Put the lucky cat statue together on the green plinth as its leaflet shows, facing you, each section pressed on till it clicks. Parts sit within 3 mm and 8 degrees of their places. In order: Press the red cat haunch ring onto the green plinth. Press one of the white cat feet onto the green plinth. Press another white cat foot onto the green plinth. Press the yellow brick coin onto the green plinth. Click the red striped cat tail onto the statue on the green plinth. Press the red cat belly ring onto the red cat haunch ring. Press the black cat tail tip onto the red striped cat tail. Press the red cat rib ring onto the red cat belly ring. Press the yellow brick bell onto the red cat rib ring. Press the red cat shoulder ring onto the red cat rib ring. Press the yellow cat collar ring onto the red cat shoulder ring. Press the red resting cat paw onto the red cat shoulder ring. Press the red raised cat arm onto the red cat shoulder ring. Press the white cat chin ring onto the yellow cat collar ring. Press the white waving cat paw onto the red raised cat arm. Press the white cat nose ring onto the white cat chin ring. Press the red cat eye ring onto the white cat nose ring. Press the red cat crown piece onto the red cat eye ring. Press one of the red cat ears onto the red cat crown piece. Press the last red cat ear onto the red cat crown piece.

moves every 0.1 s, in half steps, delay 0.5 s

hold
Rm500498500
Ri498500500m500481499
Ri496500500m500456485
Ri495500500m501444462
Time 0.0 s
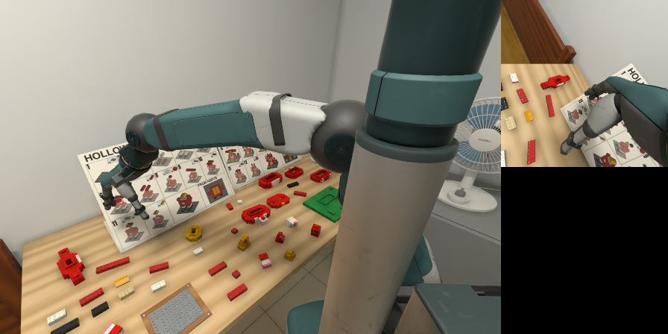C527 R420584367500600499408500539096t515488623i521606624m504606625e530524327

Rm502458456
Ri498500500m502481468
hold
Rm501498493
Rt500501500i499499500m500500495
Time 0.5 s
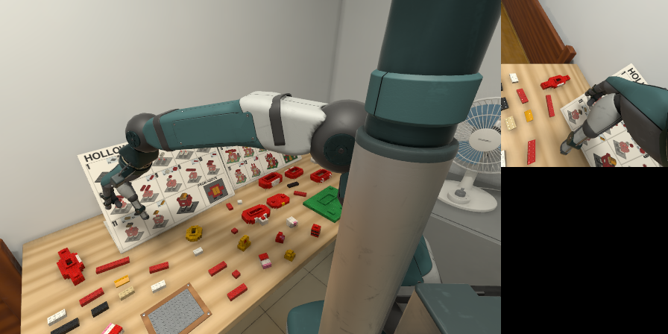C527 R419584367500600499408500539081t515488623i518606624m504563610e530524327

R510490507t500511501i499489501
R523474516503500499500t500509501
R551468534506502500500t500508501
R580476553511504500500
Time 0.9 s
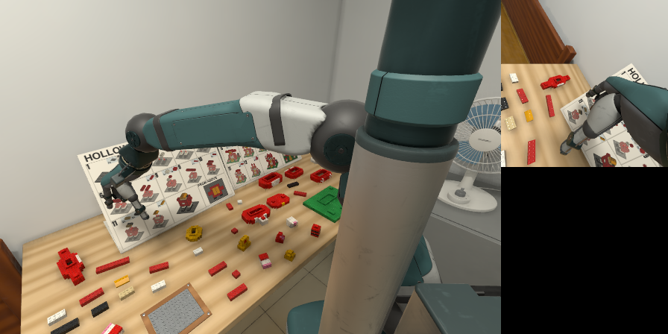C527 R419584367500600499408500539072t515488623i516605624m506543578e530524327

R602490567511506500500t500509501i500491501m500500499
R610500575513508499500t500502500i500498500m500499500
R612506580514508497500t500507501i501492501m500500499
R612510580515508495500t500499500i500503500m500500501
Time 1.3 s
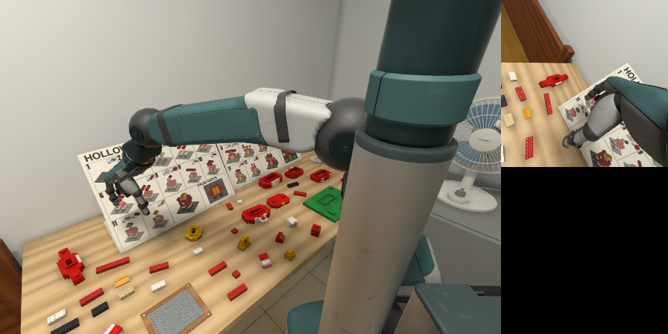C527 R424580371500600502408499539057t515497624i515594625m506544574e533522326

R614512581513510495500
R614514581513512495500
R615516581514512493500
R615516581514512493500
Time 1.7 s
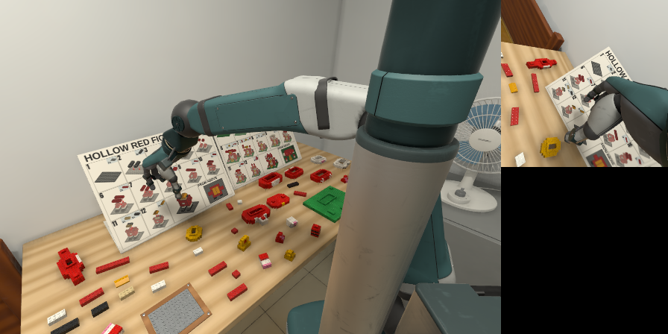C527 R445579385500599510410495543049t515502625i515590625m506543574e547517324

R615518581514512493500m500500499
R615518581514514493500
R615520583513514490500
R615520583513514490500
